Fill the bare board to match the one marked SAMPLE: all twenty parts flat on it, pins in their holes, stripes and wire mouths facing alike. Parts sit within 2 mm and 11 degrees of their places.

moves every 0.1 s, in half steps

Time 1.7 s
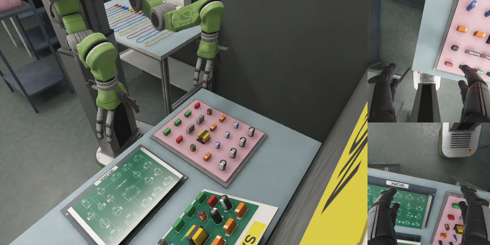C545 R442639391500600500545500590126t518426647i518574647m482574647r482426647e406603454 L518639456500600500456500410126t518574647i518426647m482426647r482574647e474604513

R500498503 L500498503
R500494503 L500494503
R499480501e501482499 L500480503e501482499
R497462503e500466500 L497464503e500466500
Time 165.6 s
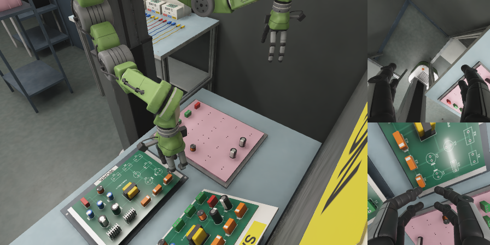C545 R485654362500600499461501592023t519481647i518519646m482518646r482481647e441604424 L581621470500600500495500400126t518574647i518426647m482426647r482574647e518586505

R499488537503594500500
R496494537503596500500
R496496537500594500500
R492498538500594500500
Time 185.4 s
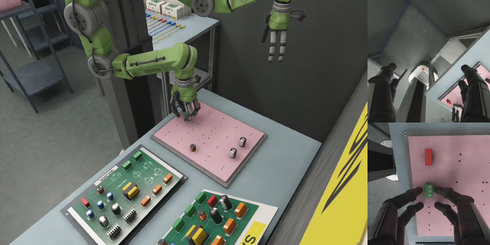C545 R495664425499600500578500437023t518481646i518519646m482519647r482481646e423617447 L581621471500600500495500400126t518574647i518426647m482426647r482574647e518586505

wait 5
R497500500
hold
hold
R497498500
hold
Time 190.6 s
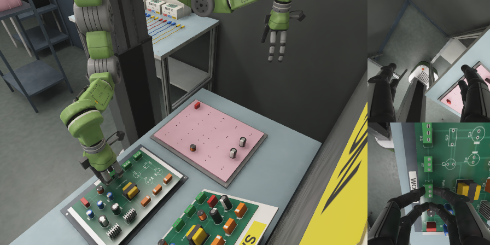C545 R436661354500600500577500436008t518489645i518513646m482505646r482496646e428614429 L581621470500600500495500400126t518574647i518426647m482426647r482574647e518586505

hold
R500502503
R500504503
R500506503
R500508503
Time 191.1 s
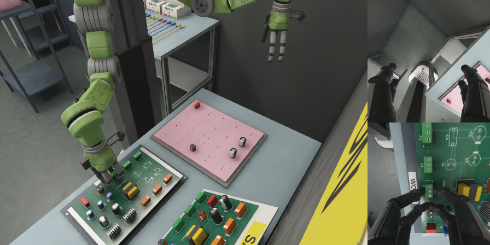C545 R436662354500600500577500436008t518489645i518513646m482505646r482496646e428614429 L581621470500600500495500400126t518574647i518426647m482426647r482574647e518586505

R499510501
R499506501i500456467
hold
hold
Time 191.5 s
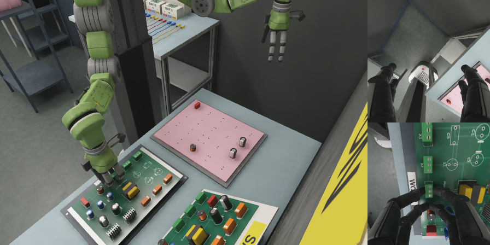C545 R436663354500600500577500436008t518489645i518513645m482505646r482496646e428614429 L581621470500600500495500400126t518574647i518426647m482426647r482574647e518586505

hold
hold
R500500503
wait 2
Rt500523487i500464477m500465475r500535475
Rt500508497i500486495m500487494r500513494
Rt500499500i500500501m500500501r500500501
Rt500499500i500501500m500501500r500499500
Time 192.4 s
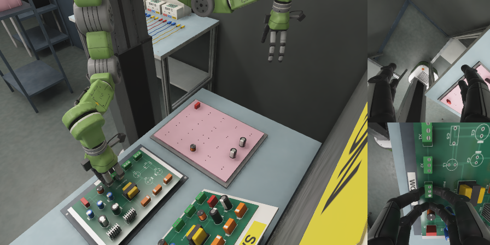C545 R436663354500600500577500436010t518487646i518513646m482506647r482495646e428614429 L581621470500600500495500400126t518574647i518426647m482426647r482574647e518586505

Rt500499499i500502499m500501499r500499499
Rt500499500i500502500m500501499r500499499
Rt500494500i500505500m500506500r500494500
Rt500489501i500509500m500513500r500486500
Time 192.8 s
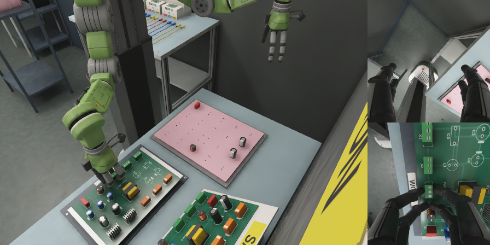C545 R436663354500600500577500436016t518485645i518516646m482508646r482492646e428614430 L581621470500600500495500400126t518574647i518426647m482426647r482574647e518586505

Rt500491501i500507500m500513500
Rt500497501i500503500
R500496503t500502500
R503478503500498500500t500502500
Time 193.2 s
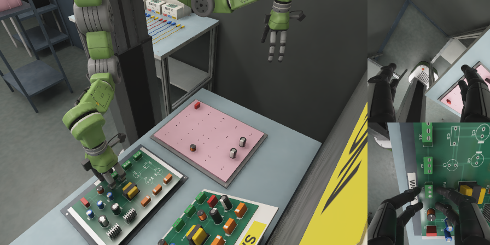C545 R436663354500600500577500436029t518477646i518522646m482521646r482479646e428614430 L581621470500600500495500400126t518574647i518426647m482426647r482574647e518586505

R511460506500494500500
R539456515500482500500
R569460526500468500500
R592472537500456500500
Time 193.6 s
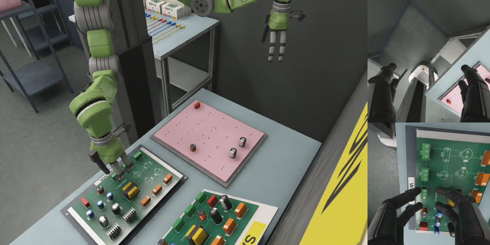C545 R442656356500600500583500444028t518478646i518522646m482521646r482479646e429613430 L581621470500600500495500400126t518574647i518426647m482426647r482574647e518586505

R605488542501448499500
R609496543501446499500
R609498543501446499500
R609500543501448499500
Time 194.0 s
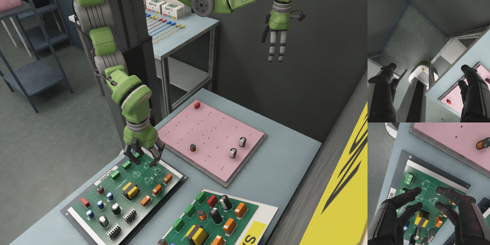C545 R465653365499600500598501479028t518478646i518522646m482521646r482479646e434612432 L581621470500600500495500400126t518574647i518426647m482426647r482574647e518586505

R610500545501448499500
R609500546500446497500
R606500546500448497500
R594500541500458497500
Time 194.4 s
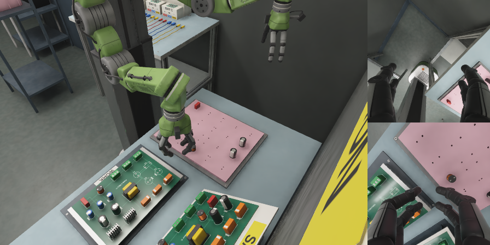C545 R488653374499600500598501518028t518478646i518522646m482521646r482479646e441611430 L581621470500600500495500400126t518574647i518426647m482426647r482574647e518586505

R577500535500472497500
R549508523501486499500
R524514511
R507512504500498497500
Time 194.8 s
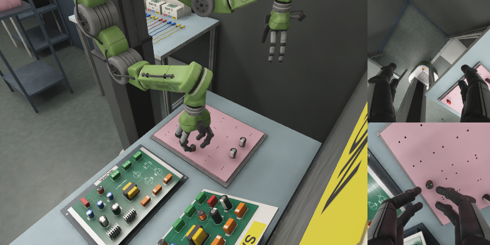C545 R503655381499600500594501535028t518478646i518522646m482521646r482479646e446610429 L581621471500600500495500400126t518574647i518426647m482426647r482574647e518586505

R499504501
hold
hold
hold
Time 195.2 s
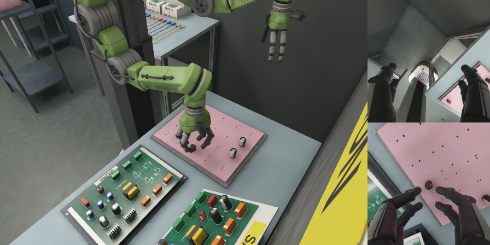C545 R503656381500600500593500536028t518478646i518522646m482521646r482479646e446611430 L581621471500600500495500400126t518574647i518426647m482426647r482574647e518586505

hold
hold
R499498499
hold
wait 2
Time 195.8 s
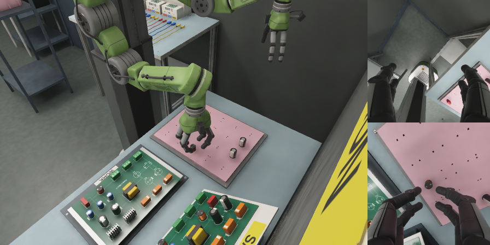C545 R503656380500600500593500536028t518478646i518522646m482521646r482479646e446611429 L581621470500600500495500400126t518574647i518426647m482426647r482574647e518586505

R497518503
R497536503
R497540500
R497530500
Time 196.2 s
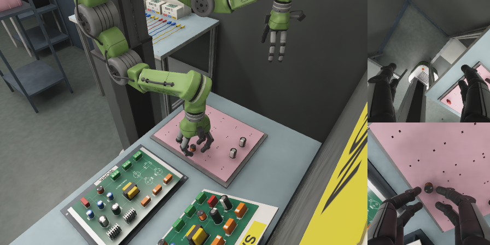C545 R503661381500600500593500536028t518478646i518522646m482521646r482479646e445612430 L581621471500600500495500400126t518574647i518426647m482426647r482574647e518586505

R499516501
R499504501
hold
hold
Rt500504500i500496500m500496500r500504500
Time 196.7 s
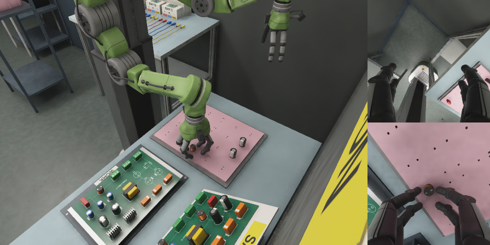C545 R503664381500600500593500536028t518478646i518522646m482521646r482479646e445612430 L581621470500600500495500400126t518574647i518426647m482426647r482574647e518586505

hold
Rt500504500m500496500
Rt500504500i500496500m500496500r500504500
Rt500504500i500496500m500496500r500504500
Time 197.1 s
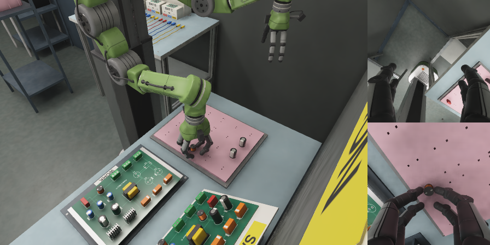C545 R503664381500600500593500536019t518483646i518518646m482517646r482483646e445612430 L581621470500600500495500400126t518574647i518426647m482426647r482574647e518586505

Rt500504500m500496500r500504500
Rt500499500i500501500m500496500r500504500
Rm500496500r500504500
Rm500496500r500504500
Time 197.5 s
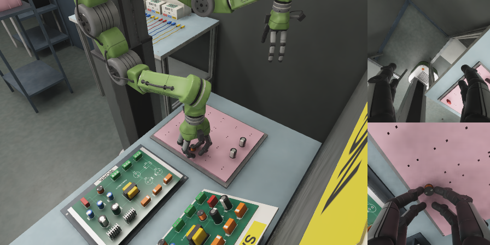C545 R503664381500600500593500536019t518483647i518518647m482513646r482488646e445612430 L581621471500600500495500400126t518574647i518426647m482426647r482574647e518586505

Rm500495500r500504500
Rm500495500r500504500
Rm500495500r500504500
Rm500495500r500504500
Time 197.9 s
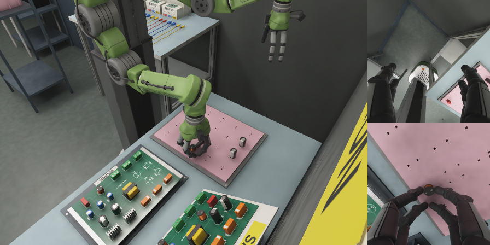C545 R503664381500600500593500536020t518483647i518518646m482507647r482492646e445612430 L581621470500600500495500400126t518574647i518426647m482426647r482574647e518586505

Rt500501500i500499500m500499500r500501500
Rt500514494i500480492m500481490r500519490
Rt500503500i500498500m500498500r500503500
Rt500504499i500494498m500492497r500508497
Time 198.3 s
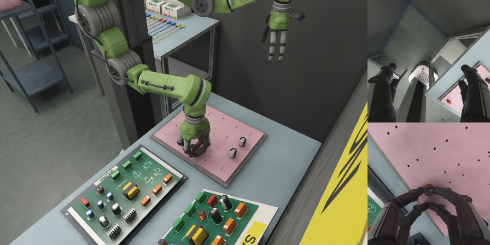C545 R503664381500600500593500536016t518484646i518517646m482506647r482493647e445612430 L581621470500600500495500400126t518574647i518426647m482426647r482574647e518586505

Rt500517493i500476489m500474485r500525486
Rt500529483i500460474m500459468r500540469
Rt500533479i500456469m500456462r500543463
Ri500456469r500544463
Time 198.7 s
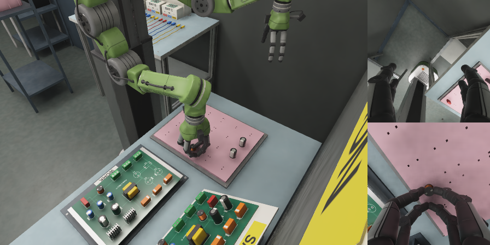C545 R503664381500600500593500536013t518487645i518515645m482504646r482495646e445612430 L581621470500600500495500400126t518574647i518426647m482426647r482574647e518586505

Ri500456470r500543464
Rt500531481
R499490501
R499474501
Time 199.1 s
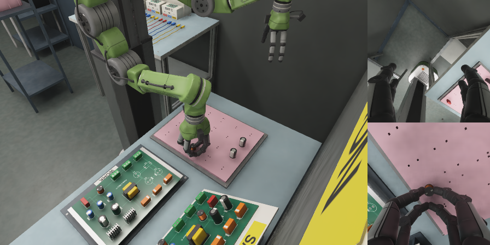C545 R503663381500600500593500536012t518487645i518515645m482504646r482495646e445612430 L581621470500600500495500400126t518574647i518426647m482426647r482574647e518586505

R492456497500494500500
R480446491500480500500
R462450480500458500500
R440466468501434501500
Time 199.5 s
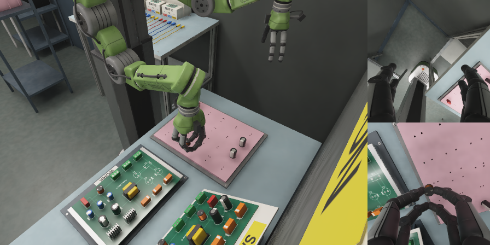C545 R498653377501600500583500556012t518487645i518515645m482504646r482495646e444610430 L581621471500600500495500400126t518574647i518426647m482426647r482574647e518586505

R425482464501418501500
R418492462499412501500
R418498462499410501500
R416500463500410503500
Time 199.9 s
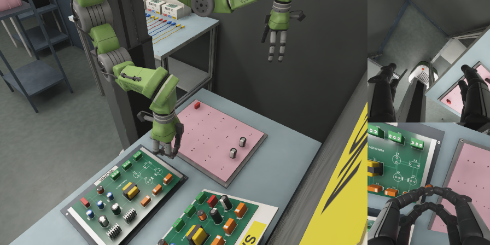C545 R480651369501600500532500595012t518487645i518515645m482504646r482495646e438609430 L581621470500600500495500400126t518574647i518426647m482426647r482574647e518586505

R413502466500412503500
R412506468499412501500
R422516469500424500500
R439528475499446501500
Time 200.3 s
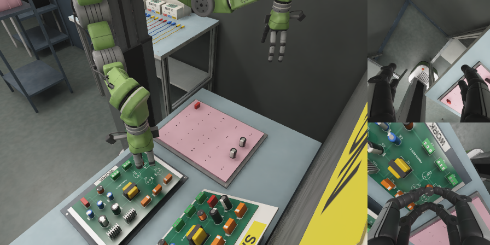C545 R463654362501600501474500596012t518487645i518515645m482504646r482495646e433607431 L581621470500600500495500400126t518574647i518426647m482426647r482574647e518586505

R461536485499468501500
R482534495
R496524501
R500510503
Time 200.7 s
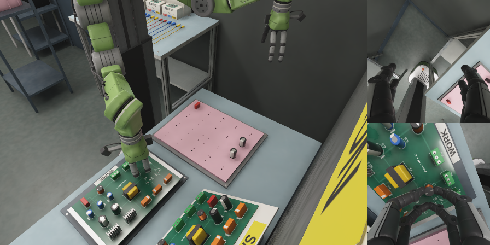C545 R460660360500600500465500594012t518487645i518515645m482504646r482495646e432609431 L581621470500600500495500400126t518574647i518426647m482426647r482574647e518586505

hold
hold
hold
R499500501
R500502500500504500500
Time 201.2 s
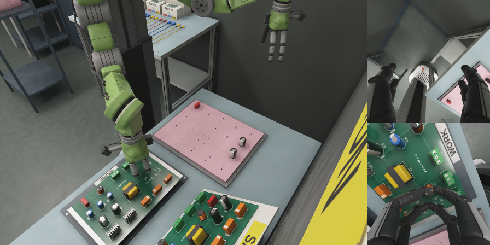C545 R460660360500600500465500594012t518487645i518515645m482504646r482495646e432609431 L581621470500600500495500400126t518574647i518426647m482426647r482574647e518586505

R500504500500506500500
R500508500
R499508501
R499508501
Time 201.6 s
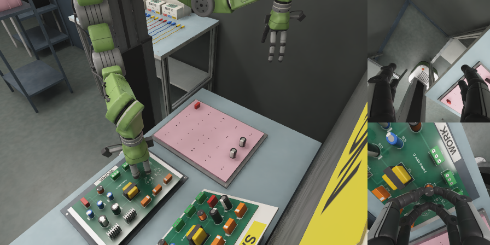C545 R460662360500600500467500595012t518487645i518515645m482504646r482495646e432609431 L581621470500600500495500400126t518574647i518426647m482426647r482574647e518586505

R499506501
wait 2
Rt500524487i500464479m500465474r500535475
Rt500509496i500486495m500486493r500513493
Rt500499500i500500501m500501500r500500501
Rt500499500i500501500r500499500
Rt500499500i500501500m500501500r500499500
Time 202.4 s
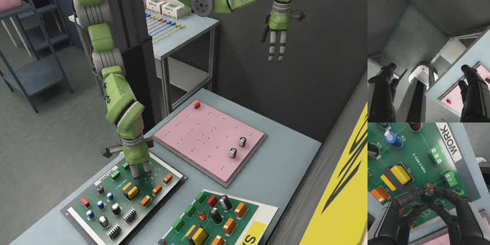C545 R460663360500600500467500595016t518485646i518517646m482506647r482493647e432609431 L581621470500600500495500400126t518574647i518426647m482426647r482574647e518586505

Rt500498499i500502499m500501499r500498499
Rt500494500i500505500m500506500r500494500
Rt500492501i500508500m500513500r500488500
Rt500494501i500506500m500513500r500488500
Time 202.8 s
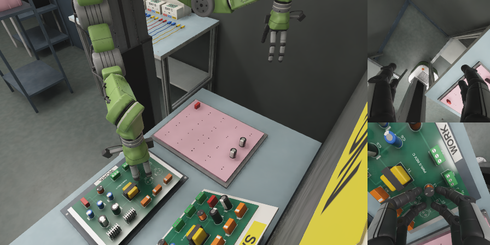C545 R460663360500600500467500595029t518478646i518523646m482514646r482485646e432610431 L581621470500600500495500400126t518574647i518426647m482426647r482574647e518586505

Rt500499501i500502500r500491500
R499496501i500498500m500505500
R500480503i500496500
R504464510500498500500t500501500
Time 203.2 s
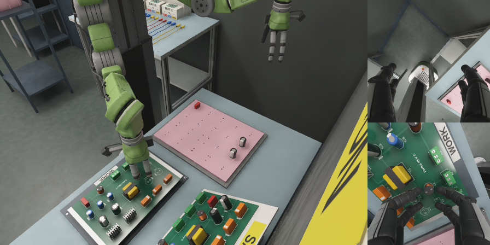C545 R460661360500600500467500595029t518478647i518523646m482521646r482479646e432609431 L581621470500600500495500400126t518574647i518426647m482426647r482574647e518586505

R517458533500494500500i500498501
R534460559500492500500
R546472578500486500500
R552486588500482500500
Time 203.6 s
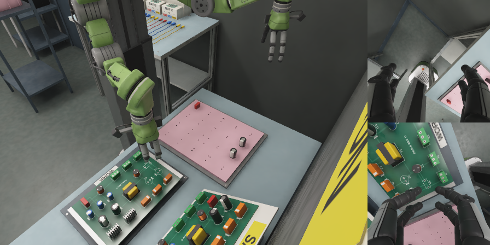C545 R468653374500600499459501591026t518479647i518521647m482521646r482479646e430608438 L581621470500600500495500400126t518574647i518426647m482426647r482574647e518586505

R552496591501482499500
R554500592501482499500
R554502592503480500500
R554502592503480500500
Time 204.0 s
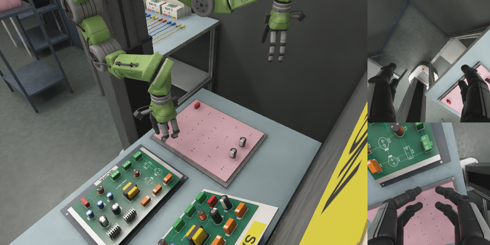C545 R480653393499600499447500585026t518479647i518521647m482521646r482479646e427609446 L581621471500600500495500400126t518574647i518426647m482426647r482574647e518586505

R554500592501482499500
R554500592501482499500
R554500592501480499500
R554500592503480497500
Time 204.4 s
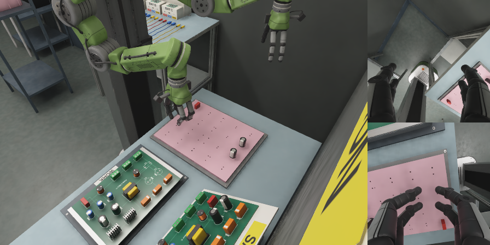C545 R490653410499600499437501578026t518479647i518521647m482521646r482479646e425609447 L581621471500600500495500400126t518574647i518426647m482426647r482574647e518586505

R554500592503480497500
R554500592503482500500
R552500591503482500500
R551500587501482499500
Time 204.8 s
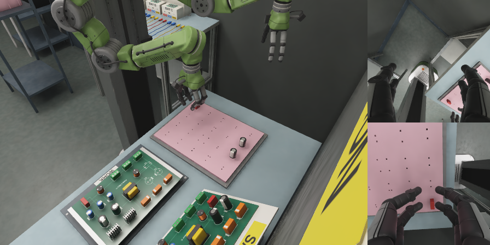C545 R503653432499600499425500567026t518479647i518521647m482521646r482479646e429609446 L581621470500600500495500400126t518574647i518426647m482426647r482574647e518586505

R546500578501488499500
R536502562503492497500
R523510539
R511516520
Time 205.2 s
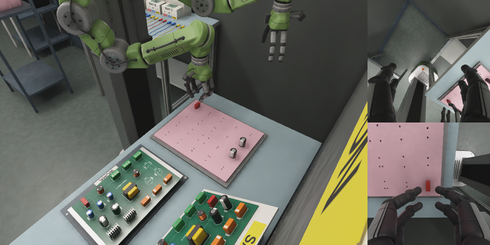C545 R510655444500600499422500563026t518479647i518521647m482521646r482479646e435610446 L581621471500600500495500400126t518574647i518426647m482426647r482574647e518586505

R503510506
hold
hold
R499500501500500500500
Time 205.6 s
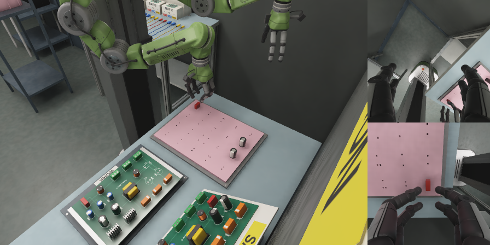C545 R510656444500600500422500563026t518479647i518521647m482521646r482479646e435610446 L581621471500600500495500400126t518574647i518426647m482426647r482574647e518586505

hold
R499502501
R497518500
R497534500
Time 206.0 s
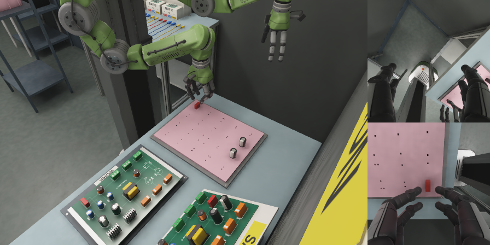C545 R510659444500600500422500563026t518479647i518521647m482521646r482479646e435611446 L581621471500600500495500400126t518574647i518426647m482426647r482574647e518586505

R497538500
R499530501
R497518500
R497506500
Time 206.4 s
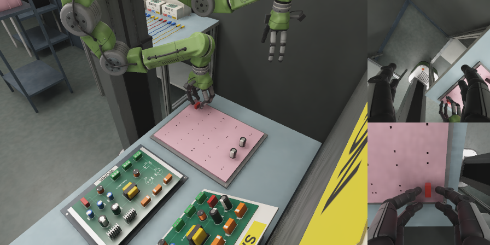C545 R510664444500600500422500563026t518479647i518521647m482521646r482479646e434612446 L581621471500600500495500400126t518574647i518426647m482426647r482574647e518586505

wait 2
Rt500505500i500494500m500496500r500504500
hold
Rt500505500i500494500m500495500r500504500
Rt500505500i500494499m500495500r500504500
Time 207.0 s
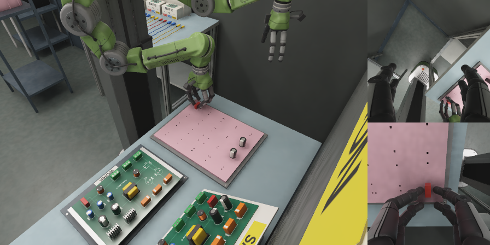C545 R510664444500600500422500563016t518483647i518516647m482517646r482482646e434612446 L581621471500600500495500400126t518574647i518426647m482426647r482574647e518586505

Rt500505500i500494499m500496500r500504500
Rt500505500i500494500m500495500r500504500
Rt500501500i500500501m500495500r500504500
Ri500501500m500495500r500504500
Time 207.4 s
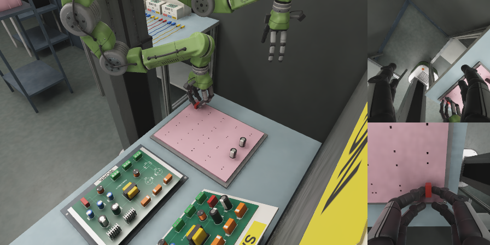C545 R510664444500600500422500563009t518487647i518513647m482512646r482486646e434612446 L581621471500600500495500400126t518574647i518426647m482426647r482574647e518586505

Rt500499499m500495500r500504500
Ri500500499m500495500r500505500
Rm500495500r500505500
Rm500496500r500505500
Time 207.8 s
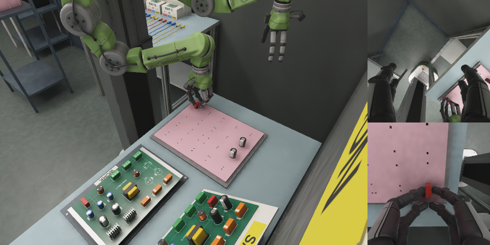C545 R510664444500600500422500563011t518486646i518513647m482507647r482491647e434612446 L581621471500600500495500400126t518574647i518426647m482426647r482574647e518586505

Ri500499500m500499500r500502500
Rt500513495i500481492m500482490r500518491
Rt500525487i500464479m500465476r500534477
Rt500533479i500455465m500456462r500543463
